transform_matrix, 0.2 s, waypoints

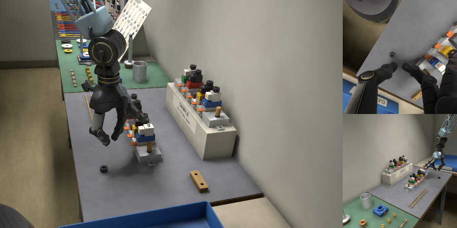R 414 -452 116, 4 0 -100, 98 21 4, 11, tips 0 -18 176, 30 122 159, 0 16 178, -30 125 157. Camera -73 -1199 681, 62 63 -47, 74 -66 9
matrix: -0.206 0.978 0.037 0.414 0.979 0.206 0.002 -0.452 -0.005 0.037 -0.999 0.116; gripper: 0.011; thumb: 0.000 -0.018 0.176; index: 0.030 0.122 0.159; middle: 0.000 0.016 0.178; ring: -0.030 0.125 0.157

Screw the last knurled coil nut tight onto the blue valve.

matrix: -0.543 0.839 0.034 0.398 0.840 0.543 0.016 -0.458 -0.005 0.037 -0.999 0.102; gripper: 0.013; thumb: 0.000 -0.019 0.176; index: 0.030 0.125 0.156; ring: -0.030 0.124 0.157
